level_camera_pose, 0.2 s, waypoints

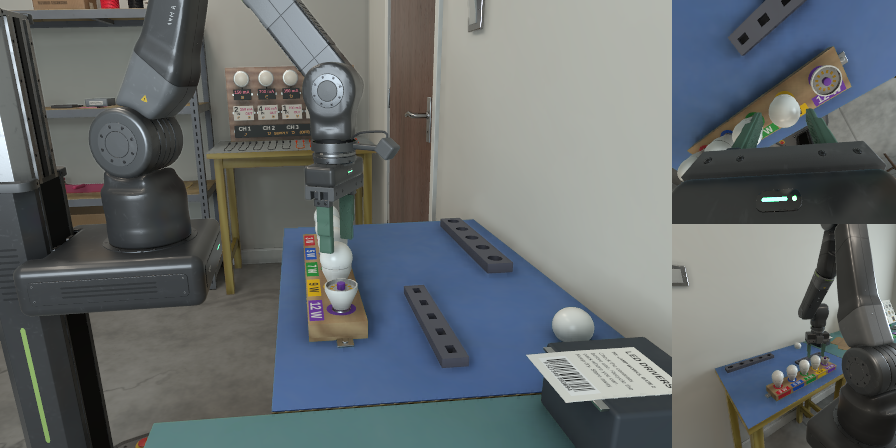R -4 239 726, 0 100 0, -43 0 -90, 62. Base. Camera 1148, -1 29 96, 100 2 0
R499560432500600500457500410062 B500500500

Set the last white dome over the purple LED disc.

R503554430500600500457500410062
